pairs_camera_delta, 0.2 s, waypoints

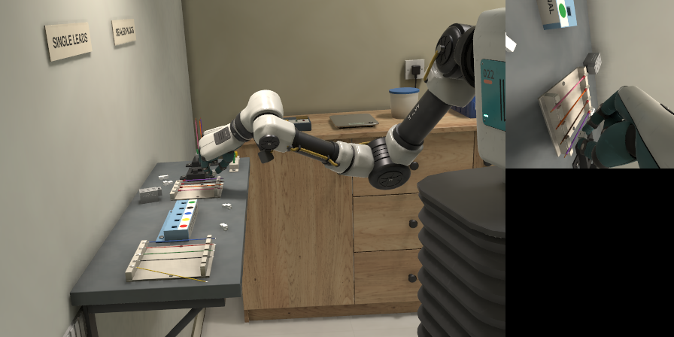R -94 4 1334, -12 54 83, -97 12 -22, 0, tips 15 37 124, 16 57 125, 6 44 68, -10 41 60, -22 41 55. Base. Camera 1267, -7 -96 -28

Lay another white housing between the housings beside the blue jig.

position x=+10 y=+19 z=-69 rotation rx=-0.8 ry=-3.8 rz=-1.0 grip=+1 thumb thumb_x=+1 thumb_y=+4 thumb_z=-1 index index_x=+1 index_y=-4 index_z=-1 middle middle_x=+0 middle_y=+0 middle_z=+0 ring ring_x=+0 ring_y=+1 ring_z=-1 little little_x=+0 little_y=+0 little_z=+0 | base forward=+0 left=+0 turn_left=+0.0
